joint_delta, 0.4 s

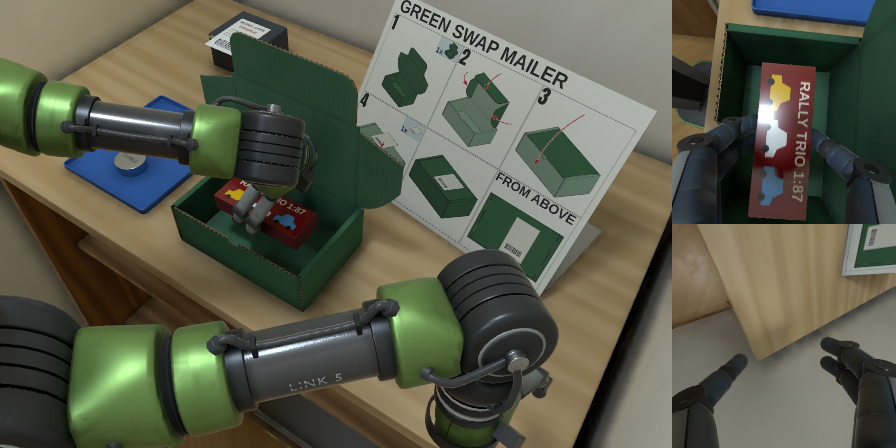R joints 32 1 95 -12 -99 -33, 462 -455 123, 51 -11 -85, 86 8 50, 79, tips 0 -49 146, 12 48 147, -12 48 147. L joints -43 20 60 -46 -76 -122, 490 -18 85, -8 37 -93, 98 22 0, 49, tips 0 33 145, 12 -34 146, -12 -33 146. Torso joints 840. Base. Camera 164 -521 724, 45 48 -75, 73 -68 0

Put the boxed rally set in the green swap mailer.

R500499501500500500501t500500500i500500500m500500500 L500553326469584596485t500481496i500518496m500517496 B500500500
